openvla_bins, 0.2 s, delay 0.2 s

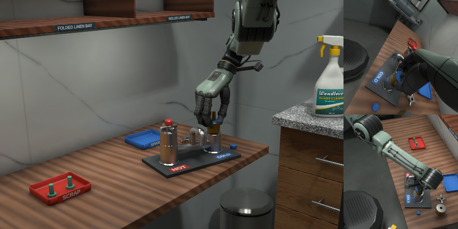R 135 21 1331, 1 96 28, -80 18 -57, 30, tips 18 31 148, 31 80 150, 8 81 149, -13 49 75. Camera 517, -1 -96 -29

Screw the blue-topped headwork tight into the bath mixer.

128 129 128 129 183 145 34 128 128 128 128 128 128 128 128 128 128 129 127
